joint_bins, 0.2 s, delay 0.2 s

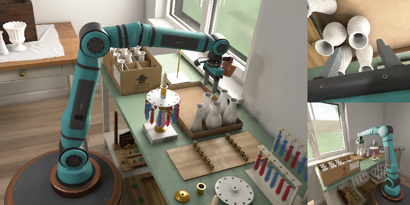R joints 18 8 91 0 81 -8, 704 -210 195, 0 0 -100, 18 98 0, 69. Base. Camera -269 -1169 962, 47 69 -55, 85 -53 6

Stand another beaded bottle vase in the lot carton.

128 129 134 128 121 128 160 128 128 128
